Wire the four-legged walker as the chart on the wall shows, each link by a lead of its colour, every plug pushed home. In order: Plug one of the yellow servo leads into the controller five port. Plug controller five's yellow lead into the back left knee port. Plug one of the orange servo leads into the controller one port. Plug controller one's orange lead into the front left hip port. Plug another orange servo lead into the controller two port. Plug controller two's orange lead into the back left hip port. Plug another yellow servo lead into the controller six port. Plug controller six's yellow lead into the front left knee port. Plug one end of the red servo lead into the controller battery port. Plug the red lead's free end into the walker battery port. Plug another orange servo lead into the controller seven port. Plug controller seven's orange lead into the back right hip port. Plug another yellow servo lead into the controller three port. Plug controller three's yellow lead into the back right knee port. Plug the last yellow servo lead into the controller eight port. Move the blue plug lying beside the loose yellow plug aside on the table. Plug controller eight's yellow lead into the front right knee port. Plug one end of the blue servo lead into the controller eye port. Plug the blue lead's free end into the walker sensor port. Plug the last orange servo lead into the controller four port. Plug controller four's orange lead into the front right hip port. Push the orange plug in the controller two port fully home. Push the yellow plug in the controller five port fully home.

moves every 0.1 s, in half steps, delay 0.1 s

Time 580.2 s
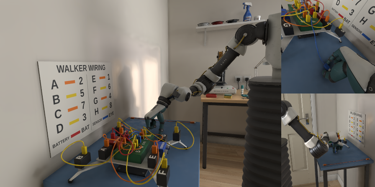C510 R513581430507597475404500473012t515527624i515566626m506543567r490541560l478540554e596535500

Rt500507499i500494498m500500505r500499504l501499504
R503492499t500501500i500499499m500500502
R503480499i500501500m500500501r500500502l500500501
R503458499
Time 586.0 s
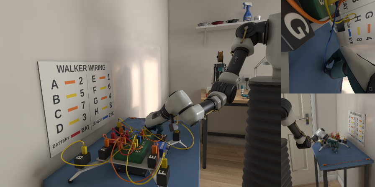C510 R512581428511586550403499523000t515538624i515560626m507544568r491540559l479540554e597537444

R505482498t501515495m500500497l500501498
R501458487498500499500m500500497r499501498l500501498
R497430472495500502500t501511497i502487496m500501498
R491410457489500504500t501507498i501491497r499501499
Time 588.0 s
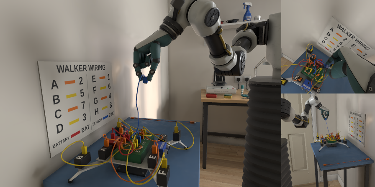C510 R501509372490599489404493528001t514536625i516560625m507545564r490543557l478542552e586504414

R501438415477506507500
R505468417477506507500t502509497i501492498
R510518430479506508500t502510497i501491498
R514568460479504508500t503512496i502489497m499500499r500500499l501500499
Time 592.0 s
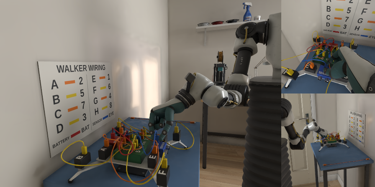C510 R509559374474582450408495540000t515537624i516559626m506545563r490543556l478542551e607539437

Rt502525489i504475489
Rt504534483i506468483
R502498501501498498500i505467482
R501498503499496497500
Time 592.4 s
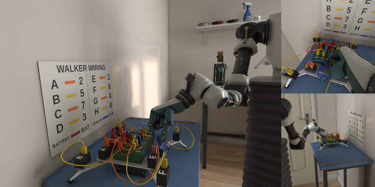C510 R509559374474583450408495540000t515538624i518559626m506545563r490543556l478542551e607540437

R501502503499496497500
R504504502501496498500
R504504502501496498500
hold
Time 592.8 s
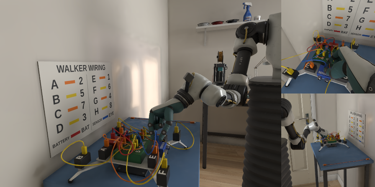C510 R509559374477583449407497537000t515538624i516559626m506545563r490543556l478542551e606540438

R504506502500498500500
R504506500
hold
R503506499
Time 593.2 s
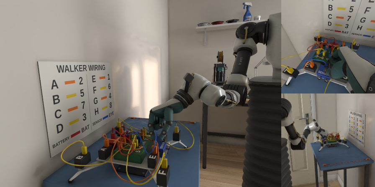C510 R509559375477582448407497536000t515538624i516559626m506545563r490543556l478542551e606540438

hold
hold
hold
R504508500501502498500
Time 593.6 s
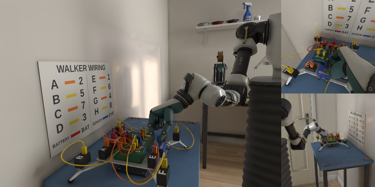C510 R509559374477582448407497536000t515538624i516559626m506545563r490543556l478542551e606540438

R504510500501504498500
R504514500
R505516498503504499500
hold
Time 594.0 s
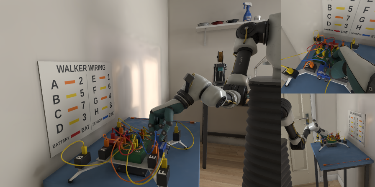C510 R509560375476582448407497537000t515538624i516559626m506545563r490543556l478542551e606540438

hold
hold
R503514499
R503516499
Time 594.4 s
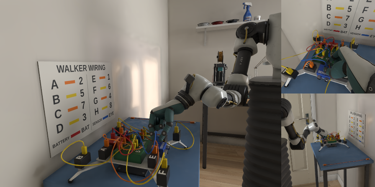C510 R509560375475582449408496538000t516538624i516559626m506545563r490543556l478542551e606540438

R505520498
R505522498
hold
hold
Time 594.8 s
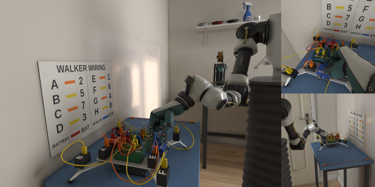C510 R509561374475582449408496538000t516538624i516559626m506545563r490543556l478542551e606540438

hold
R503506499t502522491i504477490
R503500499t500505498i500494498
R503498499t500499500i501501500
R504498500t500497500i500503500
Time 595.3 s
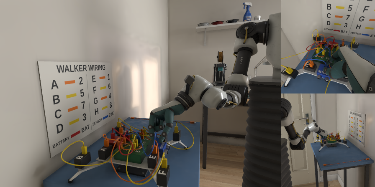C510 R509561374476583449408497538000t516537624i516559626m506545563r490543556l478542551e606540438

R505488502t500494500i500505500m500500501r500500501l500500501
R505474509500498500500t499493500i499505500m500500502r500498503l501498503
R506454525507494503500t499496500i499502500m500499507r500499503l500499503
R511444544516488507500i500499500m500499504r500498506l501498505
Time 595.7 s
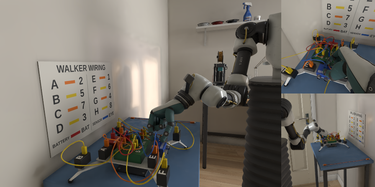C510 R509559375477583449408497538008t515531624i516565626m506545564r490542558l478541552e606540438

R515448559522482510500r500500504
R517460565525480509500m500499504r500500503l500500503
R521468564526480510500r500500502l500500502
R527472558526480510500
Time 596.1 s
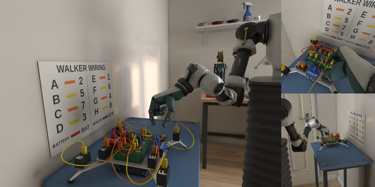C510 R512550386477588459404487527009t515530624i516564626m506543569r490541563l478539557e606542445

R534472557528478510500m500500502r500500502l501500501
R541470551526476511500m500501502r500499501
R551462543524476511500r500499501l500500501
R563454531524476511500
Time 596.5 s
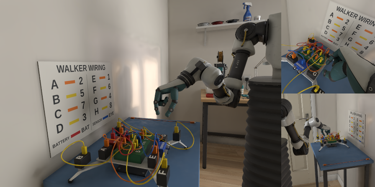C510 R518545398475593472403477509009t515530624i516564626m506543573r490541565l479539559e608546454

R571446519522478510500
R573444509521480507500
R562452504515486505500
R547462503
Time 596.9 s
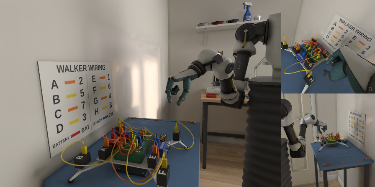C510 R531536404472594482405470490009t515530624i516564626m506543574r490540566l478539560e615548453

R525478503502498501500
hold
hold
hold
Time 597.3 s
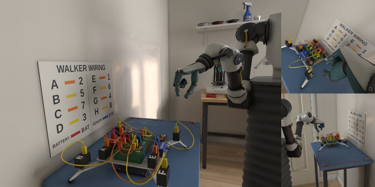C510 R536531404472595484406470486009t515530624i516564626m506543574r490540566l478539560e619548449

hold
hold
hold
R503498497
hold
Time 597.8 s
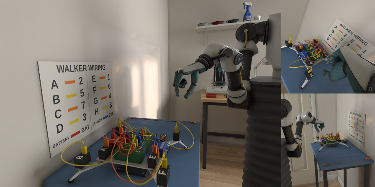C510 R536531404472595484406470486009t515530624i516564626m506543574r490540566l478539560e619548449

hold
hold
B500500495
B500501481
B500501462
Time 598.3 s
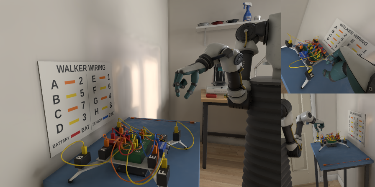C510 R536531405472595485406470487009t515530624i516564626m506543574r490540566l478539560e620548450

R504496500 B501501448
B501502443
B501502448
B500501463
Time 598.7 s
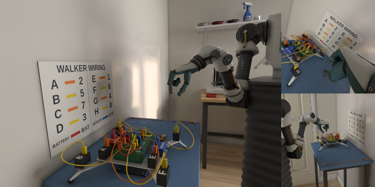C510 R533531423470595488405470499009t515530624i516564626m506543574r490540566l478539560e621548455

B500500482
hold
hold
hold
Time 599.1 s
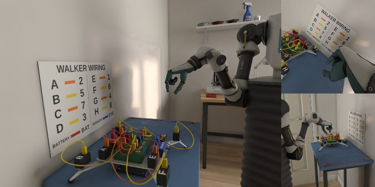C510 R532531432469595490405470505009t515530624i516564626m506543574r490540566l478539560e622548459

hold
hold
hold
R487506513502498500500
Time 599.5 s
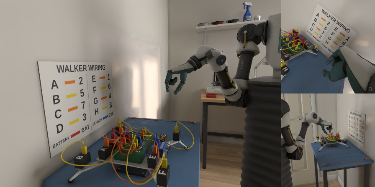C510 R532531432469595490405470505009t515530624i516564626m506543574r490540566l478539560e622548459

R467514528506494501500
R449524544513486505500
R440528550521478509500
R441528552525474510500
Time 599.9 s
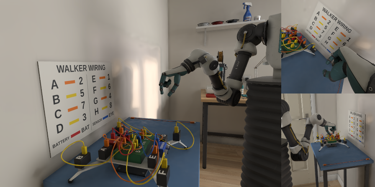C510 R525535438468595494405468497009t515530624i516564626m506543574r490540566l478539560e617548470

R446526547525472510500
R452524542523472509500
R456522541523472509500
R458522542525472510500
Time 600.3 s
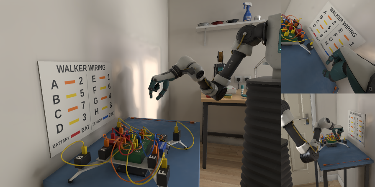C510 R512541449462592504411465470009t515530624i516564626m506543574r490540566l478539560e609541498

R460522540525472510500
R461520538523474509500
R460522540525474510500
R462522543525474510500
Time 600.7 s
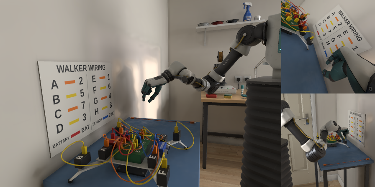C510 R503546458455589512421467449009t515530624i516564626m506543574r490540566l478539560e606534510

R463522545525474508500
R465522547525474508500
R467522548526474510500
R468524550526474510500
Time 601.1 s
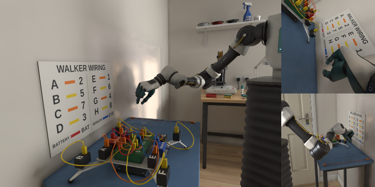C510 R495552468447583518434474430009t515530624i516564626m506543574r490540566l478539560e603527518

R471524555526476510500
R474526562527476508500
R479528567527476508500
R486530571526476510500
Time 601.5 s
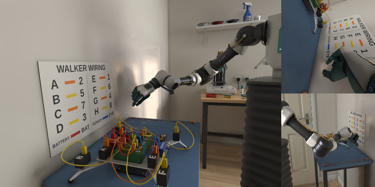C510 R490556479440577523447483417009t515530624i516564626m506543574r490540566l478539560e602523522

R495536577526476510500
R505540579525476510500
R512544576523478509500
R515540553515486505500
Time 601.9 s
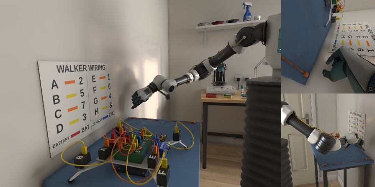C510 R488564494431568525462496407009t515530624i516564626m506543574r490540566l478539560e603516530

R511530525
R507514506
hold
hold
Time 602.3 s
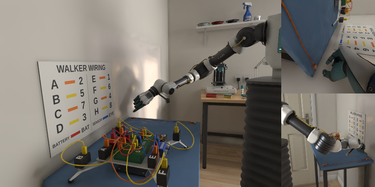C510 R489570500429566525466499406009t515530624i516564626m506543574r490540566l478539560e605514532

hold
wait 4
R495520505501498496500
R486544509499498494500
R485552505
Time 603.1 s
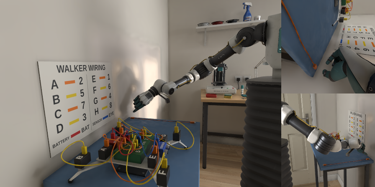C510 R489571500429566525467500406009t515530624i516564626m506543574r490540566l478539560e604515531

R490540500
R496526499500498498500
R500514500
R502504498
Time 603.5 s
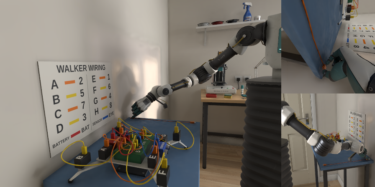C510 R486581501431568524468500405009t515530624i516564626m506543574r490540566l478539560e601521524

hold
hold
R502500498t500504500i500494500
hold
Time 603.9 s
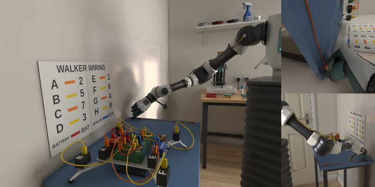C510 R486581501431568523468500405009t515530624i515564626m506543574r490540566l478539560e601521523

Rt500504500i501493500
Rt500504500i501492499
R504500501t500504500i501491499
Rt500502499i501493498
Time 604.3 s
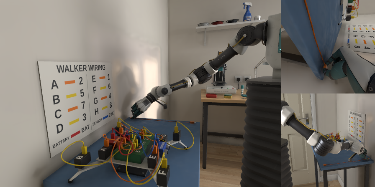C510 R486581501430568523468500405002t515534625i515559627m506543574r490540566l478539560e601521523

Rt501507498i502488496m500500498r500500499l501500499
Rt502513495i503483493m500500497r500500497l501500497
Rt502516495i503482493m500500497
Rt502516494i503482493m500500497r500500497l501500497
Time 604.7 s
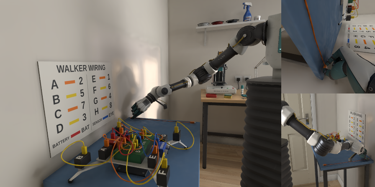C510 R486581501430568523468500405001t515535624i516557626m506543572r490540564l479539558e601521523

Rm500500497r500500497
Rm500500497r500500497l500500498
Rm500500497r500500497l500500498
hold
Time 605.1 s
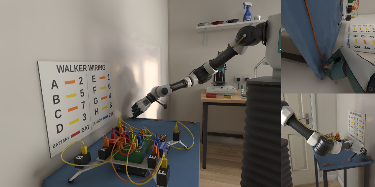C510 R486581501430568523468500405000t515535624i516557626m507544567r491540559l479539554e601521523

R504494501m500500497r500501497l500501498
R502480498
R501462494498504500500m500500497l500501498
R497444487494508499500t501510497i502487495m500501498r499501499
R495436478489510495500t501506498i502491497l500501499
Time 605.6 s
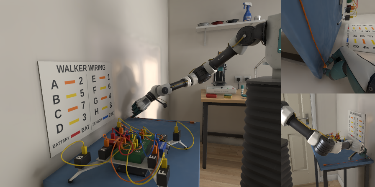C510 R486578501431568524467499406001t515535624i516557626m507544565r491541557l479540552e601520525

R490430469485512495500t501507498r499502500
R487428458481514494500i501492498
R483424447477516493500t501509498m500500501
R481422438473518492500
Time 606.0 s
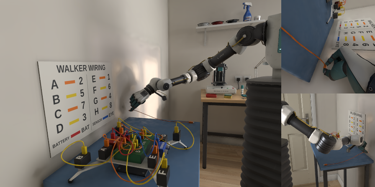C510 R484566496436573522459492409002t515534624i516557626m507545563r490542557l478541551e600516527

R480424432471520493500
R483430429469520493500
R483436429469520493500
R485442429469520493500
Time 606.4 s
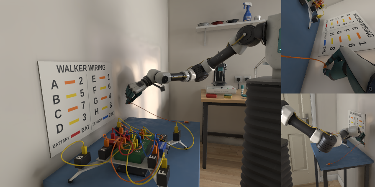C510 R480552482442580515447477419002t515534624i516558626m507545564r490543557l478541551e595518521

R488446428469522493500
R491450428471522493500
R496454427471522493500
R498458426471522493500
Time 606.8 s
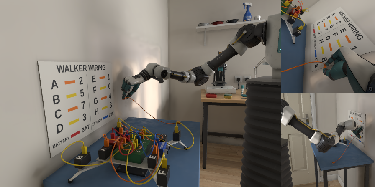C510 R477542468448585505434464434002t515534624i516558626m507545564r490543557l478541551e591523510

R502462427471524493500
R506466428473524492500
R510470426473524492500
R513472425474524490500
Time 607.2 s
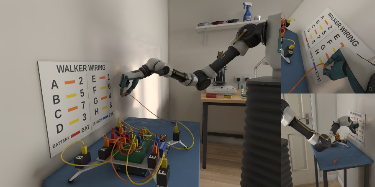C510 R477535453453588495423456454002t515534624i516558626m507545564r490543557l478541551e588527495

R515476425474526490500
R519480426474526488500
R520484427474524488500
R523484425474524488500
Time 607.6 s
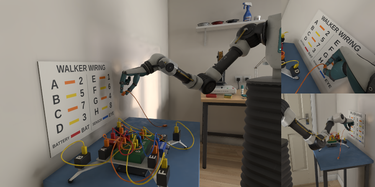C510 R479531437458590486413456477002t515534624i516558626m507545564r490543557l478541551e588531478

R523484425474524486500
R523486425477524485500
R523486423475524484500
R524490419475524484500
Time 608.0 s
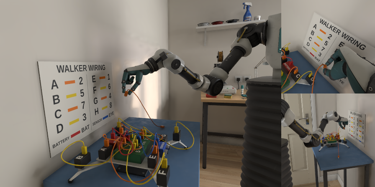C510 R483528422464590477407463499002t515534624i516558626m507545564r490543557l478541551e589530462

R524498419475524484500
R522512419475522484500
R519532422474522486500
R512558437474522486500
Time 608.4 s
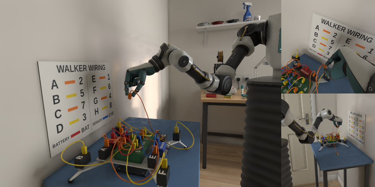C510 R488529403470589465405477523002t515534624i516558626m507545564r490543557l478541551e593527444

R506584454474522486500
R503592476476520488500
R504588493479516491500
R503568503487510495500
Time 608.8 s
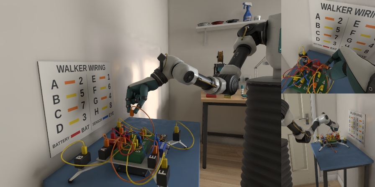C510 R489544395472585455408490538002t515534624i516558626m507545564r490543557l478541551e596528441

R505542507
R505518505498502500500
R504506501
hold
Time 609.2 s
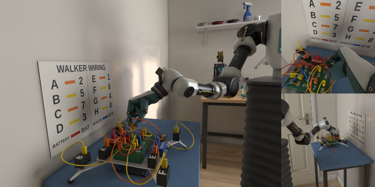C510 R489554395472583451410494543002t515534624i516558626m507545564r490543557l478541551e597530443

R502496498
hold
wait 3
R502496502
hold
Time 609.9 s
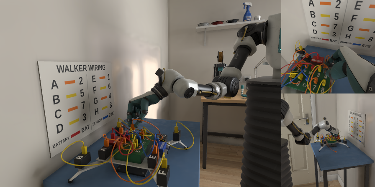C510 R489555395472583451410495543002t515534624i516558626m507545564r490543557l478541551e597530443

hold
hold
R504506499500496500500
R504516499500494500500
